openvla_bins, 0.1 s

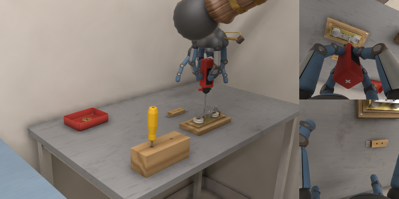R 241 -94 1496, -3 100 -1, -100 -3 4, 195, tips 0 -110 179, 146 0 158, 0 109 179, -146 0 158. L 218 -95 1226, -2 94 35, 30 34 -89, 35, tips 0 26 178, 28 0 178, 1 -29 178, -27 -1 178. Base. Camera 519, 2 -95 -32

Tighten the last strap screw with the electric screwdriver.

128 128 128 128 128 128 255 128 128 128 128 128 128 128 128 128 128 128 128 128 128 128 127 125 128 27 128 128 128 128 128 128 128 128 128 128 128 128 128 128 128
